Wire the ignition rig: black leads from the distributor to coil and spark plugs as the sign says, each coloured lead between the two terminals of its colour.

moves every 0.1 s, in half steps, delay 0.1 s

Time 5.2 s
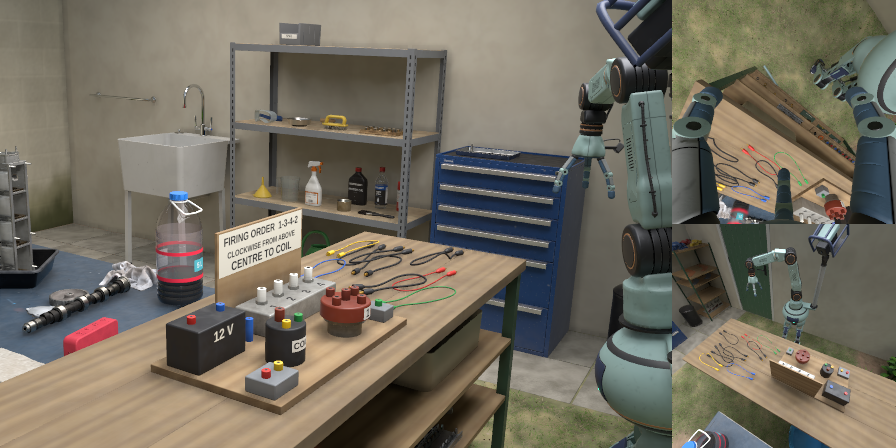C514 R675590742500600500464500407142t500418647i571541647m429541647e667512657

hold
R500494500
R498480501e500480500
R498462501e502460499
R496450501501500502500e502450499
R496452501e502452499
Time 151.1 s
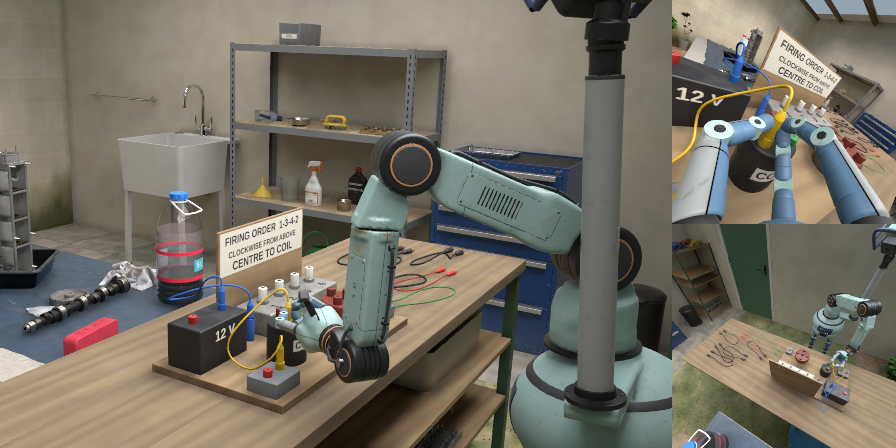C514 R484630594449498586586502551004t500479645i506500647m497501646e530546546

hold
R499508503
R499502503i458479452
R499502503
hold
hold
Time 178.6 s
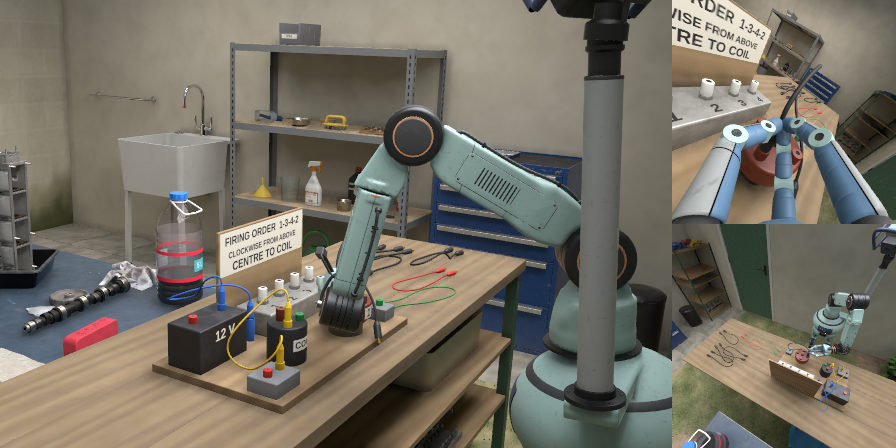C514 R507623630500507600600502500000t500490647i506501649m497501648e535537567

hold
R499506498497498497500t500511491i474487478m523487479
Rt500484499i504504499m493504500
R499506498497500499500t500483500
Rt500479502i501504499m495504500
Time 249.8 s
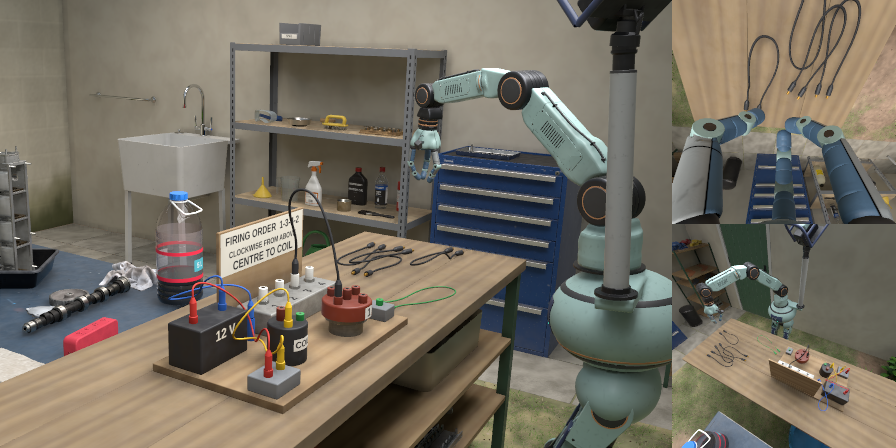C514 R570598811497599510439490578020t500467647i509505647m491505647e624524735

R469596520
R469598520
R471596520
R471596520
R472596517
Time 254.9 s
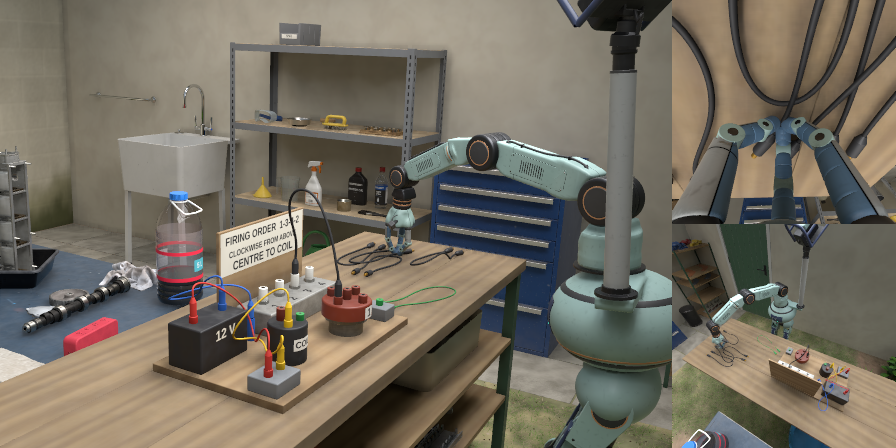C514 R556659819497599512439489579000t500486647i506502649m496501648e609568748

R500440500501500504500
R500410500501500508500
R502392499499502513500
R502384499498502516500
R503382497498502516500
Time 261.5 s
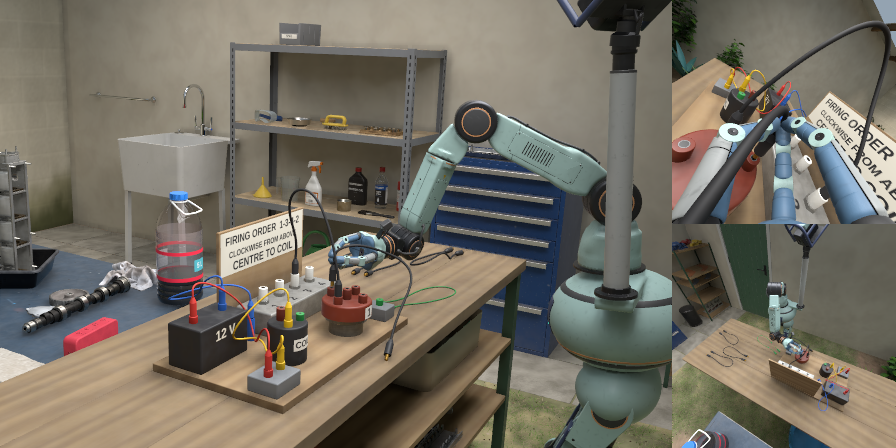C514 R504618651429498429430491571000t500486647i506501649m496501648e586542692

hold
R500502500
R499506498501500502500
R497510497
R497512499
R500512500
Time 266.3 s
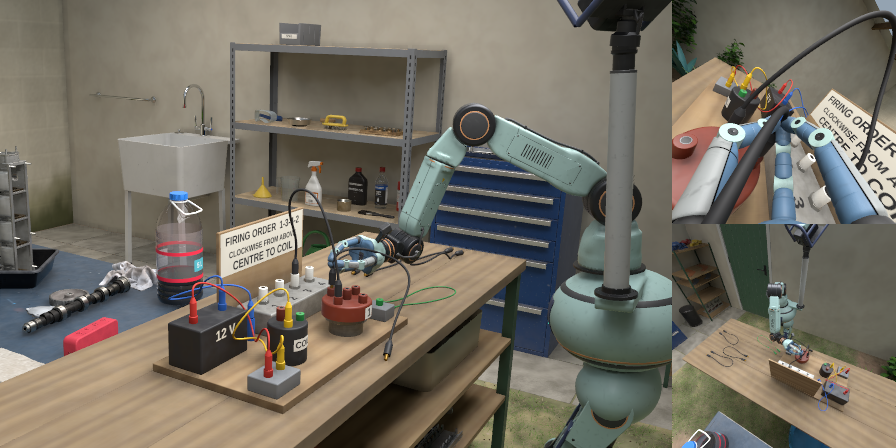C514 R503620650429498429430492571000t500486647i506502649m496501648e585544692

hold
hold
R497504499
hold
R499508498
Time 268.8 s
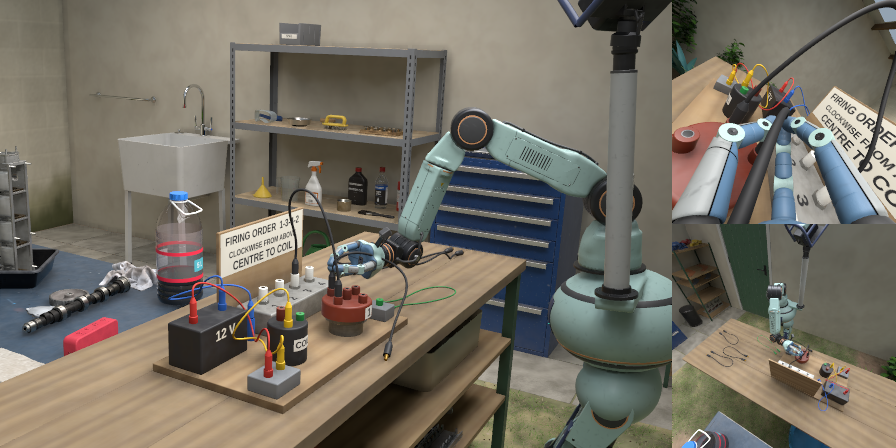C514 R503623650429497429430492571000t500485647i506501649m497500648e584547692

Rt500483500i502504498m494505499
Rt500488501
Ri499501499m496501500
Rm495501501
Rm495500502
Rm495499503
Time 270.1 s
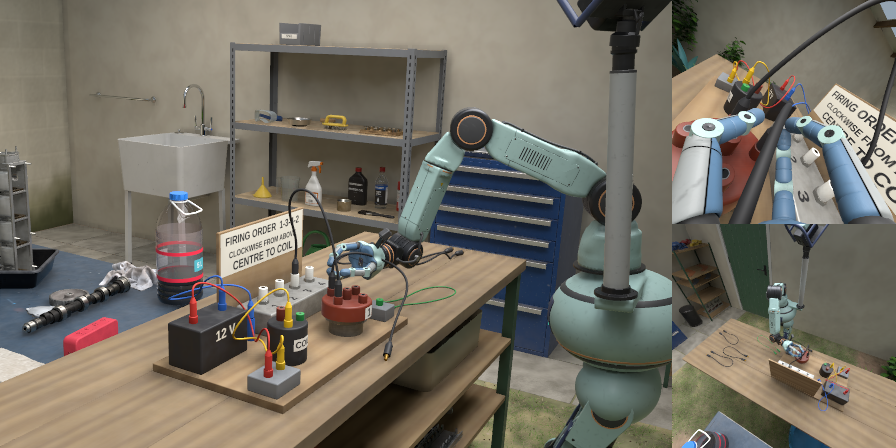C514 R504624652429498429430492571019t500466647i509505647m492503647e584546693

R509498574m499503501
R506500577m498503503
R504498578
R506492575
R507484572
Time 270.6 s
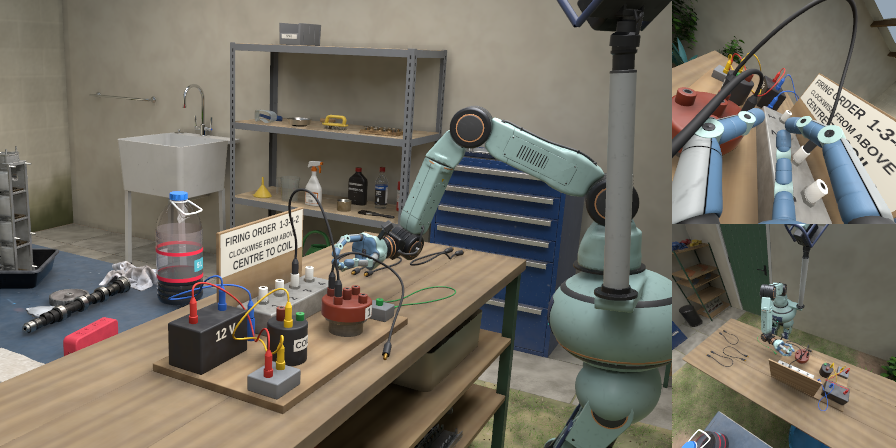C514 R506623670429498429430492571020t500466647i509505647m491505646e587547705

R507472557
R506464538
R504464522
R504470511
R502482506
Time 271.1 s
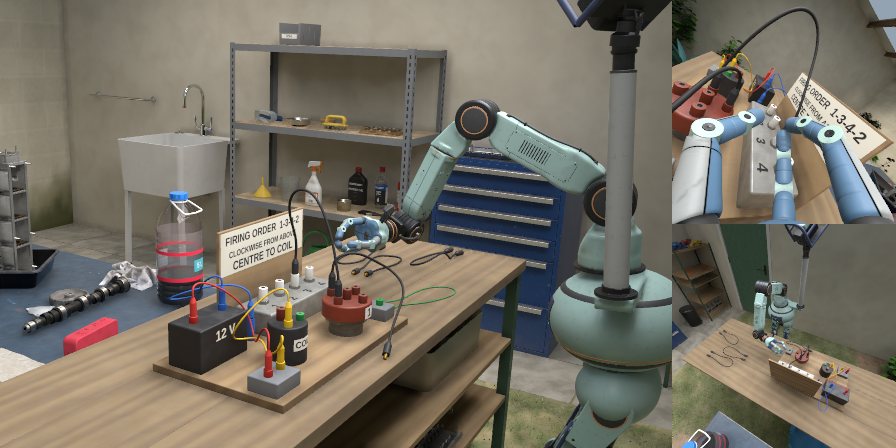C514 R508616684429498429429492570020t500466647i509505647m491505647e592542712

hold
hold
hold
R504482488506494504500
R510462475513488510500
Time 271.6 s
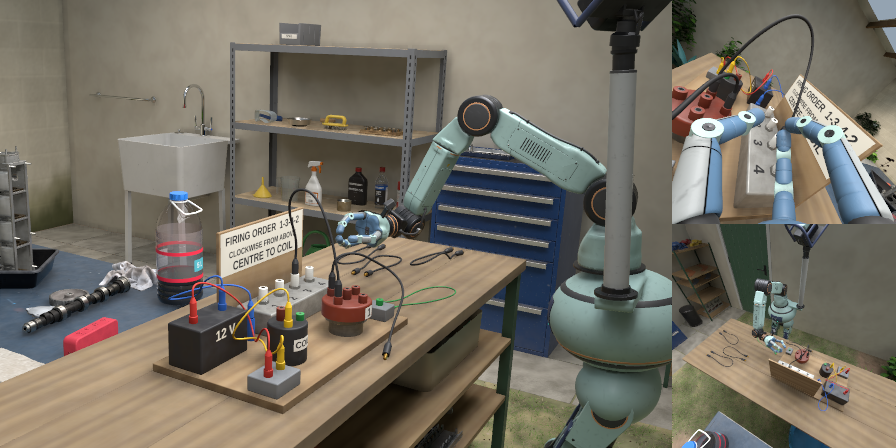C514 R508613685429498429430492571020t500466647i509505647m491505647e593540712

R514452464522480517500
R515450462529474521500
R513454463534472521500
R515460460535470523500
R515470460533470524500
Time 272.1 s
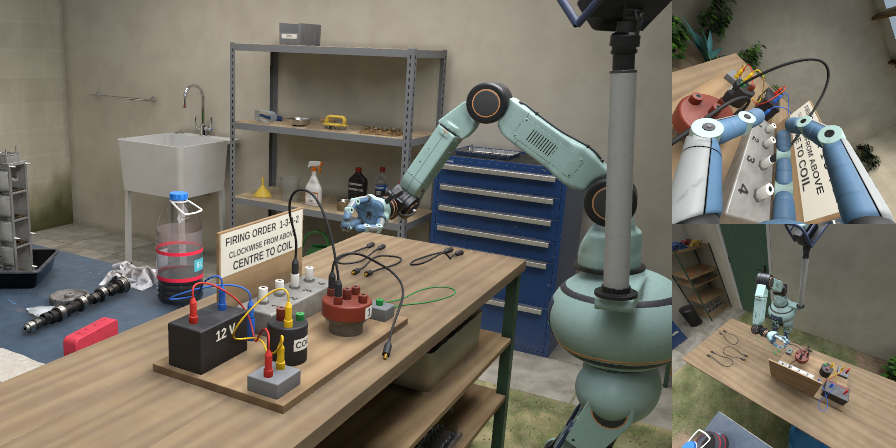C514 R512601676444506418421467551020t500466647i509505647m491505647e598530707

R515474460533468524500
R515478460532468522500
R515482460532468522500
R515486460530468523500
R513488461530468523500
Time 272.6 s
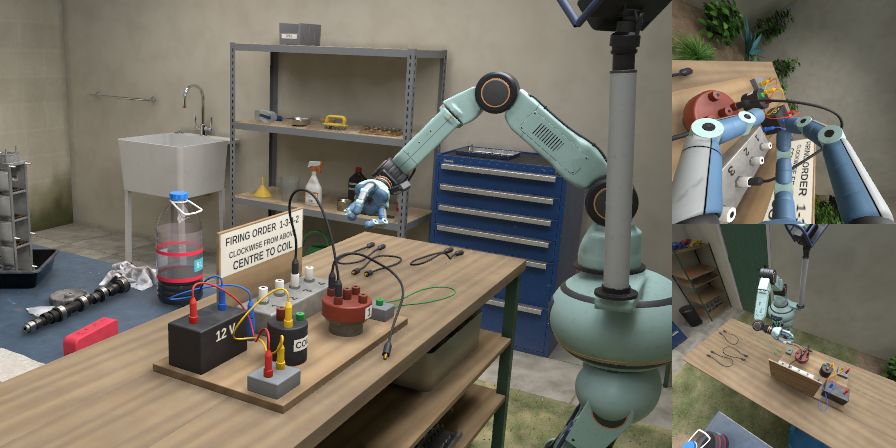C514 R517595664466524409422439513020t500466647i509505647m491505647e601524702

R513492463530468523500
R515492462530468523500
R515494460530468523500
R513496461530466523500
R513498463528466521500
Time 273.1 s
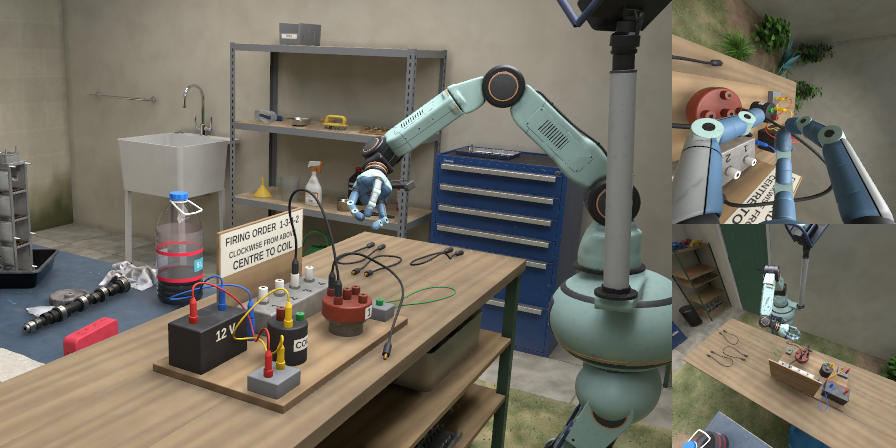C514 R521594654487545412440426471020t500466647i509505647m491505647e602520694

R513500461528464521500
R513504461528464521500
R513508463528464521500
R513510463528464521500
R515512462527462520500
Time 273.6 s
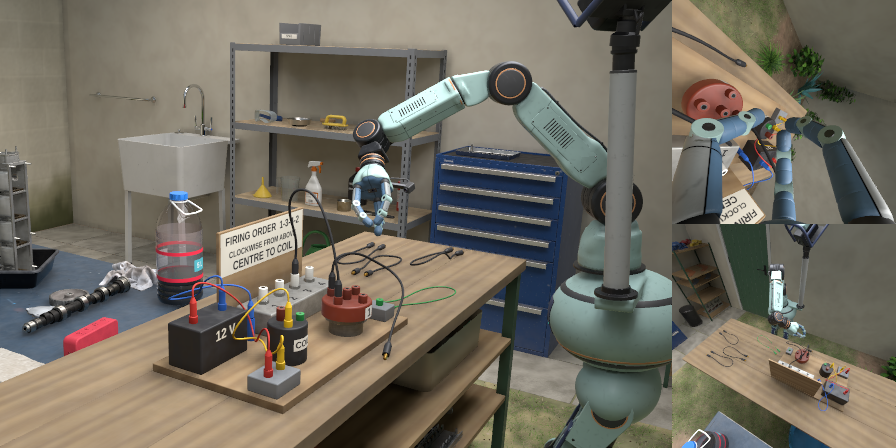C514 R525595644503566425471429436020t500466647i509505647m491505647e602518686

R514516464524462518500
R512522465524462518500
R510524466526462518500
R511526468526460518500
R513530472525460516500
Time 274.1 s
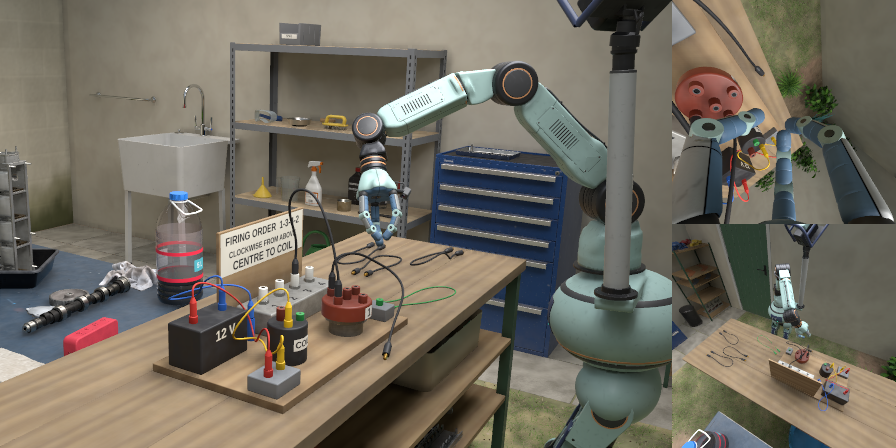C514 R529600635513584447510446417020t500466647i509505647m491505647e602518676

R511534472525460514500
R509536473525460514500
R508538476524458512500
R508540477523458510500
R507542480523458510500
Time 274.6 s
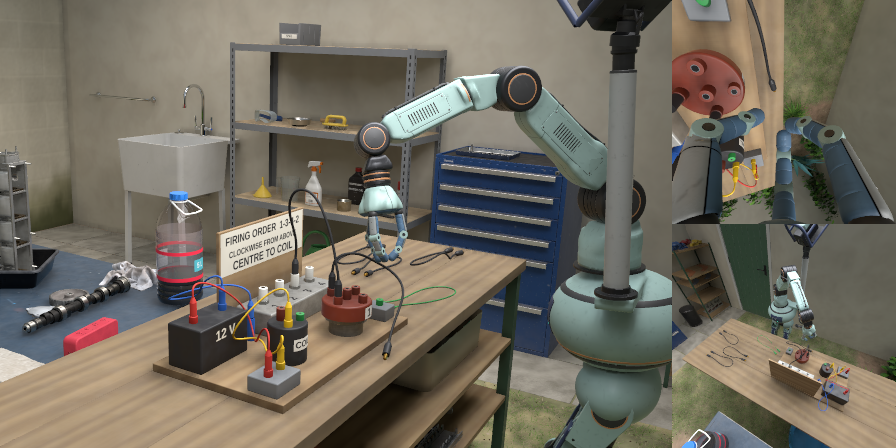C514 R532610628516595474549470418020t500466647i509505647m491505647e600521665

R508546482525458510500
R508546482525458510500
R508550482524458508500
R508552482524458506500
R509554484525456503500
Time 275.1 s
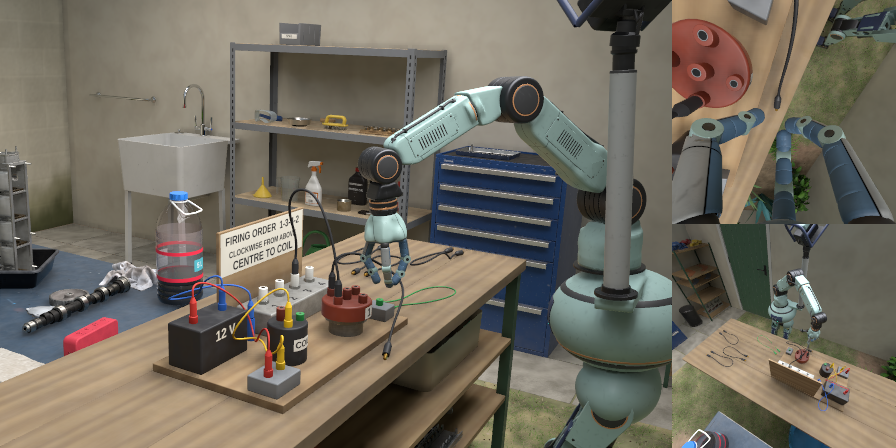C514 R534623624513599503580492441020t500466647i509505647m491505647e598527654

R508556486524458501500
R506558489522462500500
R506556493517468500500
R506550500512482498500
R504544505507494497500
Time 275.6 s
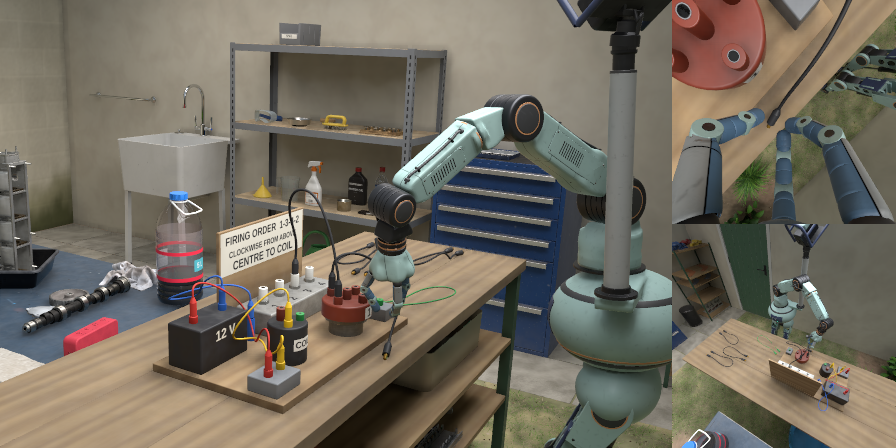C514 R535638621506596527596501473020t500466647i509505647m491505647e596536643

R502524506
R501506502
hold
R500500500
hold
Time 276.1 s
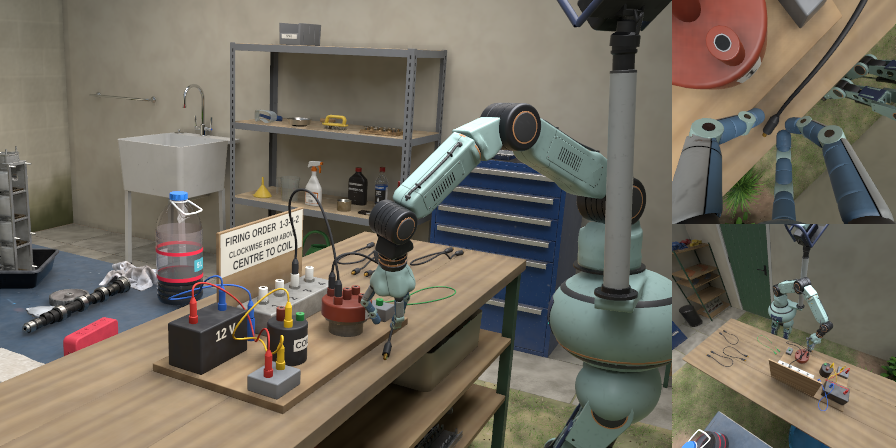C514 R536644622507595530597501476020t500466647i509505647m491505647e595540641

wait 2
R504514505498500501500
R507528508496502500500
R509538512494502500500
R510542513493502503500
R506534510
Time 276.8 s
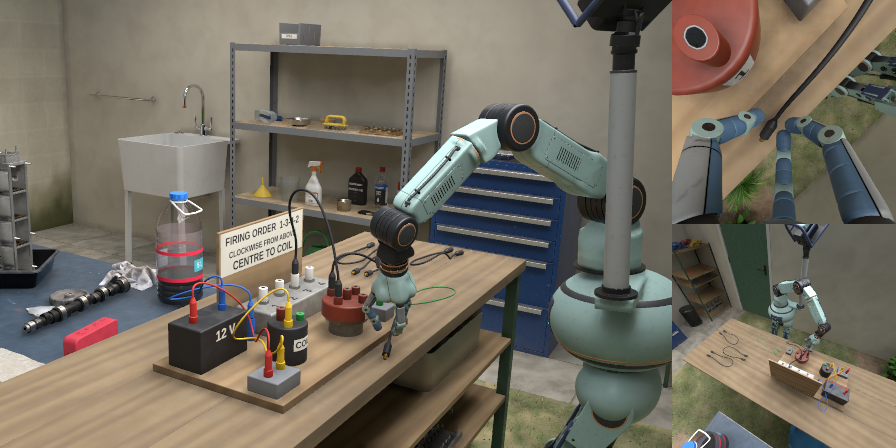C514 R537650623507596528597500475020t500466647i509505647m491505647e594540642

R504524509496500501500
R502514506
hold
hold
hold
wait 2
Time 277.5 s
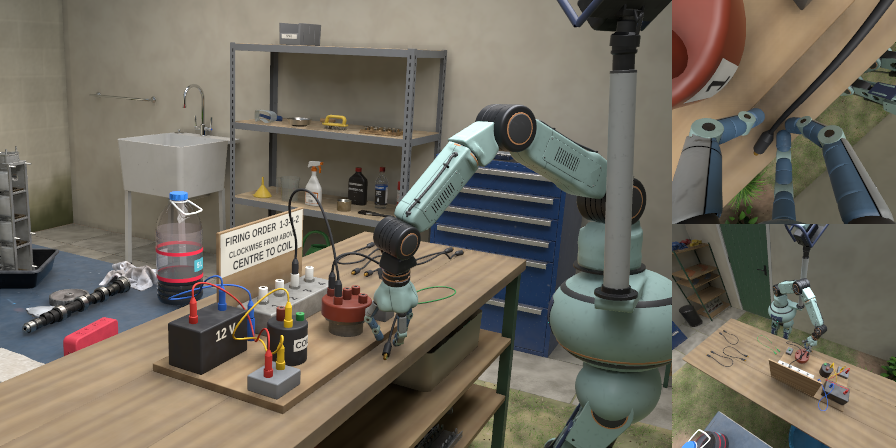C514 R538655625506597525597501475020t500466647i509505647m491505647e593541644

hold
R500498500t500505500i496497500m505498500
R499498498
R499498498t500505500i496497500m505498500
Rt500505500
Rt500505500
Rt500505500
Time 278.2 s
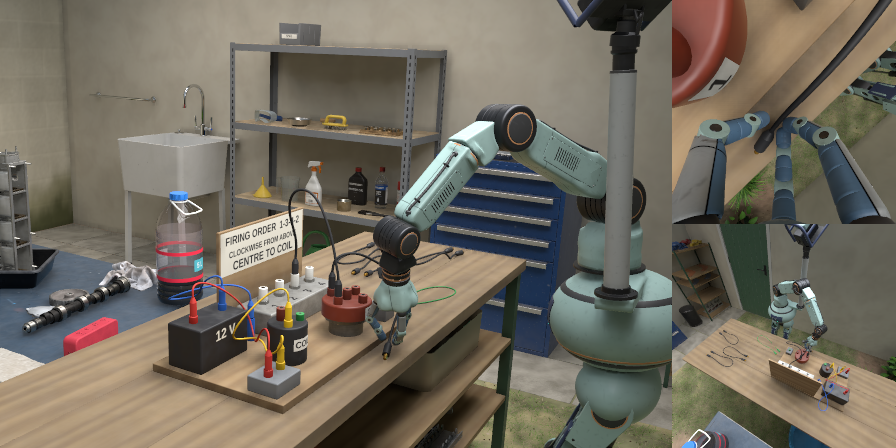C514 R538655625506597525597501475011t500474647i507503648m494503648e593540643

Rt500505500
Rt500505500
Rt500505500
Rt500505500i493497499m506497499
Rt500505500
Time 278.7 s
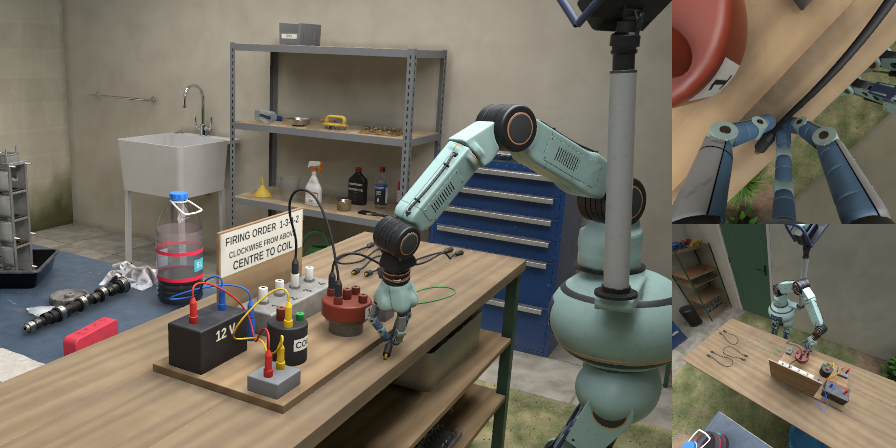C514 R538655625506597525597501475006t500481647i507503648m494503648e593540643

Rt500506500
Rt500507499
Rt500503499i493498497m506497497
Rt500517491i476487483m523487483
Rt500530481i462479464m537479464
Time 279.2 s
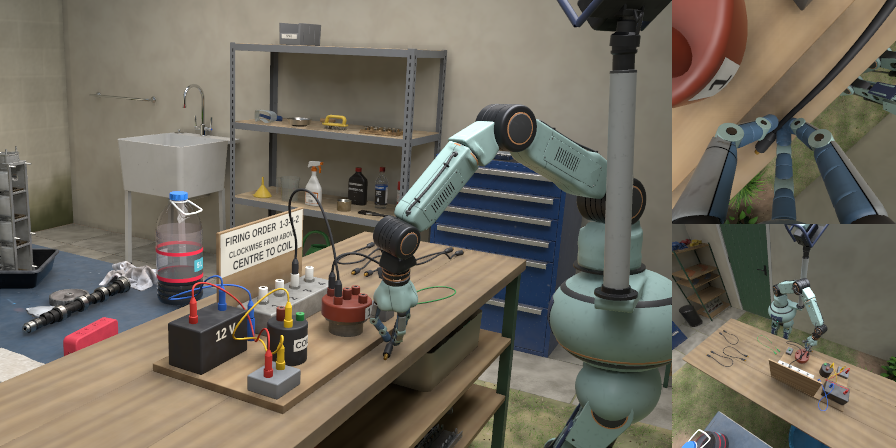C514 R538655625506597525597501475003t500484648i505503650m495503650e593540643

Rt500538472i456475446m545475446
Rt500534476i458477453m542477453
Rt500529482i463480464m537480464
Rt500523487i468483473m531484473
Rt500519490i473486479m527486479
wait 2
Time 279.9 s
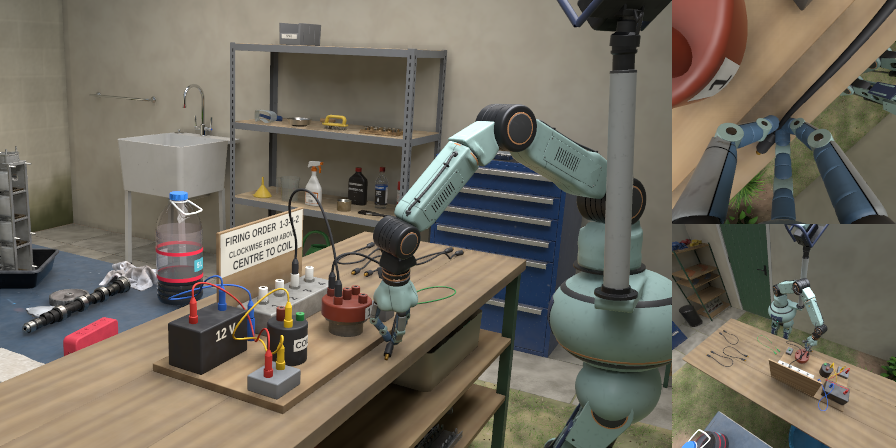C514 R538655625506597525597501475001t500485647i505501649m495501649e593540643

Rm527486479
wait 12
R501472502
R502442506502496499500
R511418522512484498500
R517408538522474496500
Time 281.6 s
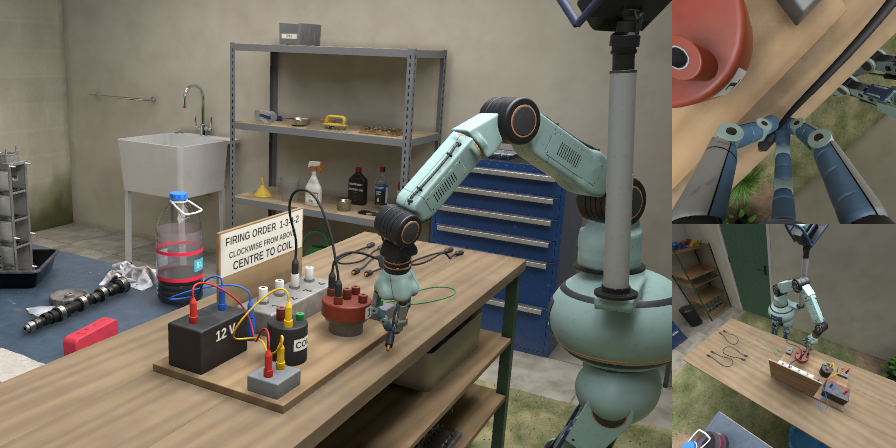C514 R539646626505596526597501478001t500485647i505501649m495501649e595537645

R521410550526468496500t500521488i471485476m529485476
R523416560531462497500t500525485i467482471m533483471
R518428564532462498500t500528482i464480465m536481465
R510438565532462500500t500531479i461479459m539479459
R499444569533462502500t500534476i458477453m542478454
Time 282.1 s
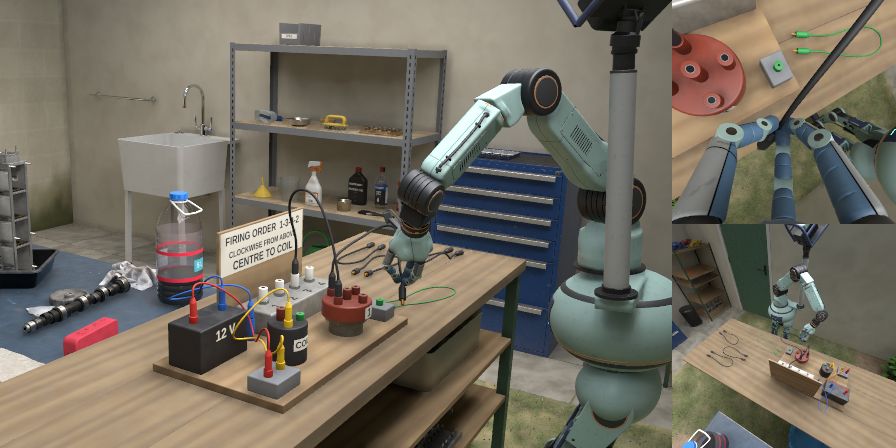C514 R543624642494586550599501510000t500485647i505501649m495501649e606521648

R489452571532462505500t500536473i456476448m544477448
R479460573533462507500
R472468571531462509500
R467476569528462513500
R460478569529460514500
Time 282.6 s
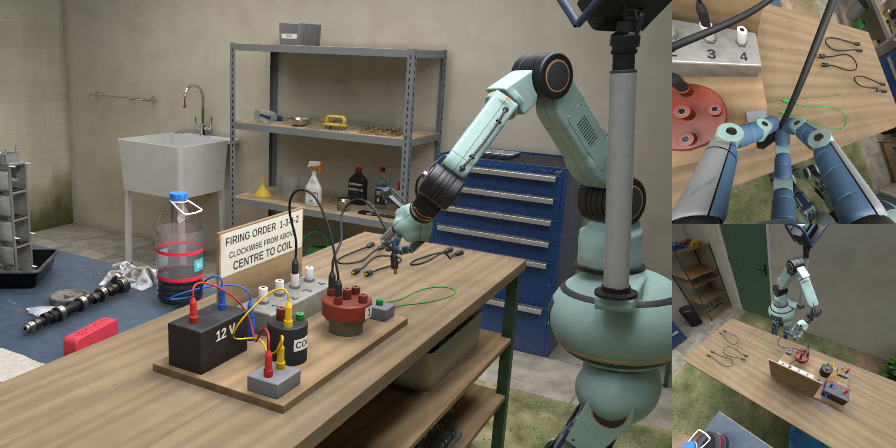C514 R538612662468567567589498545000t500485647i505501649m495501648e613513654

R455480567528462517500
R450484564524462518500
R443486558523462521500
R433486554522462524500
R421488546520462524500
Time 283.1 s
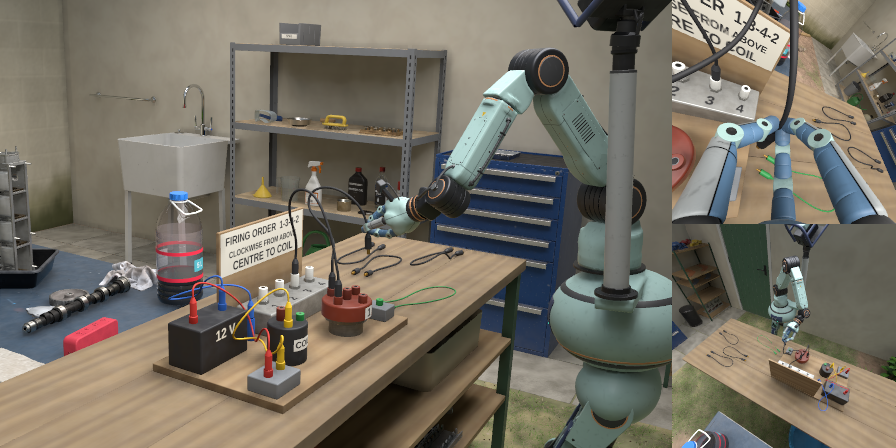C514 R523606680434542562568497573000t500485647i505501649m495501648e613511662

R413492536518462525500
R401498526516460526500
R396506514514464525500
R409524509510472520500
R430540508506480515500
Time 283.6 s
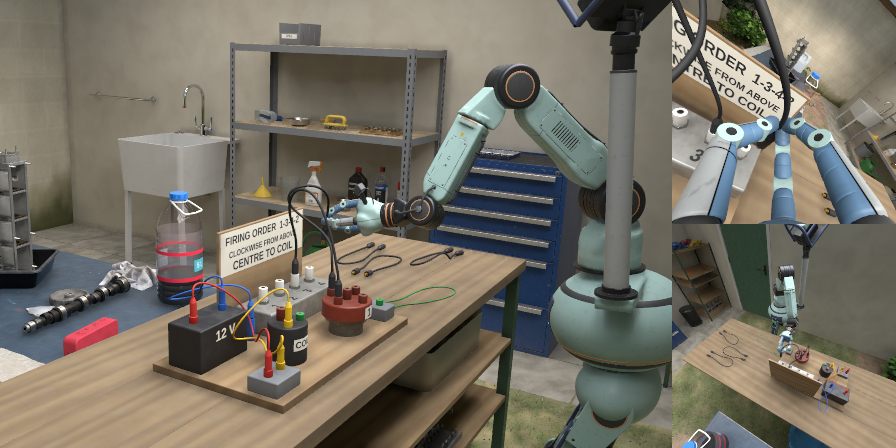C514 R497604687410517541541495591000t500485647i505501648m495501648e601520671

R461546504502488510500
R486542501
R498526501t500534475i458477452m542478452
Rt500529481i462479462m538480462
Rt500524486i467482472m533483472
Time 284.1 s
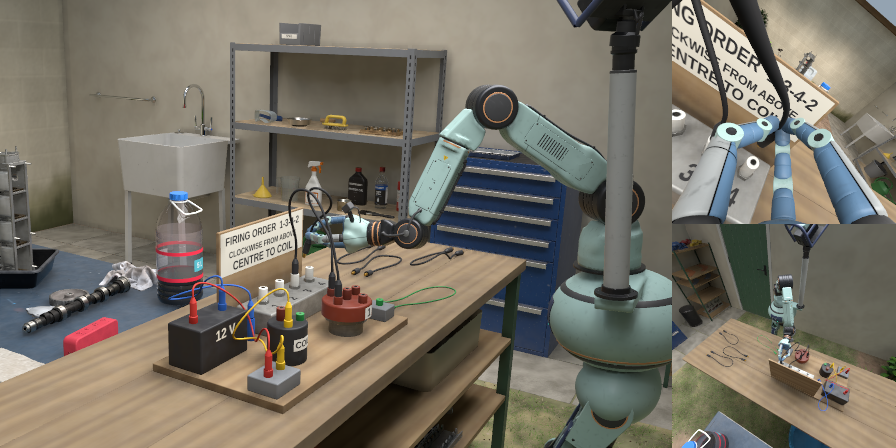C514 R490613687407511535534496594000t500485647i505501648m495501648e591532673

Rt500519490i473486479m527487479
hold
hold
hold
hold
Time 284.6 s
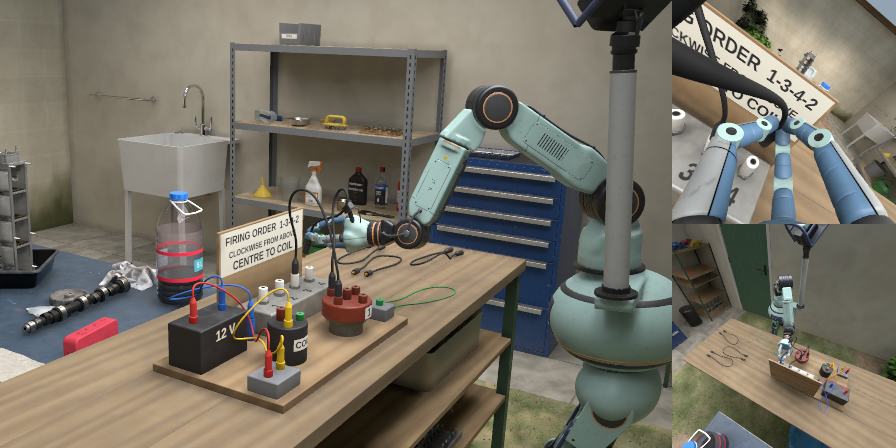C514 R490614687407511535534496594001t500485647i505501649m495501649e591532673

hold
hold
hold
hold
hold
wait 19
